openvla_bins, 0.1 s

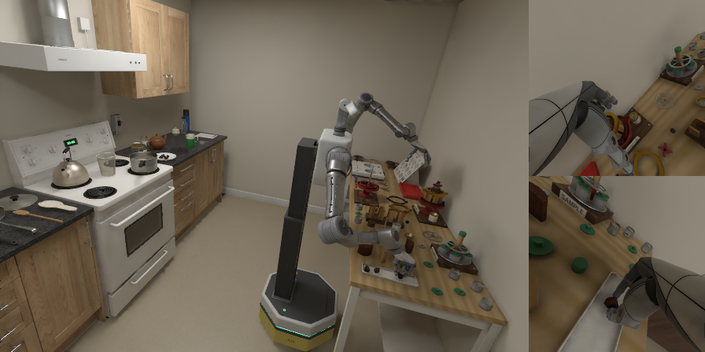R 673 482 1383, -8 92 38, 97 16 -17, 10, tips 15 31 134, 17 68 136, 7 47 75, -11 44 66. L 1022 -90 1888, -9 92 37, -84 -28 47, 104, tips 9 10 133, 25 -112 135, 7 -113 135, -11 -113 131. Base. Camera 1772, 9 -92 -37

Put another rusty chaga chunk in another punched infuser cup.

136 123 122 128 128 128 0 128 128 128 128 128 128 128 128 128 128 128 128 128 128 128 128 128 128 255 128 128 128 128 128 128 128 128 128 128 128 128 128 128 128
